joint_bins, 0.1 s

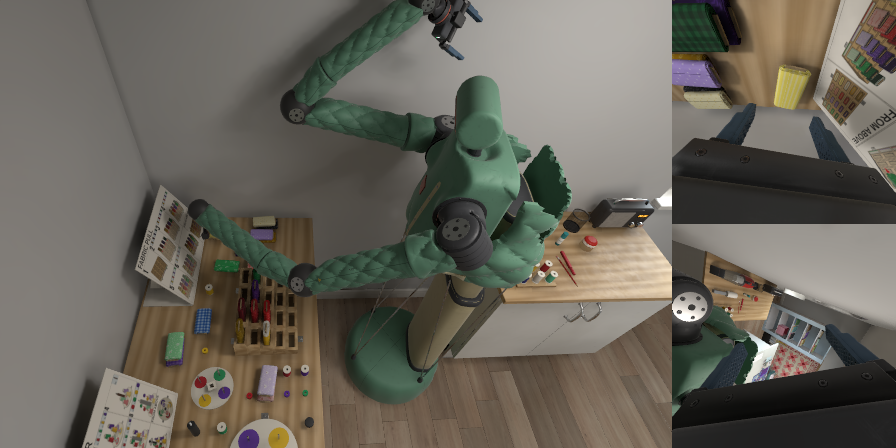R joints 95 -5 3 133 11 75 54, 114 -292 965, -82 -23 -52, -30 -60 74, 110. L joints 52 1 -43 53 58 -80 117, 953 -122 130, -2 -47 -88, 100 -7 1, 76. Torso joints 902. Base. Camera 486 949 1462, -3 -65 -76, -99 -7 10

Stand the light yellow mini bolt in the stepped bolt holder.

128 128 128 128 128 128 128 255 128 125 129 120 128 132 124 176 128 128 128 128
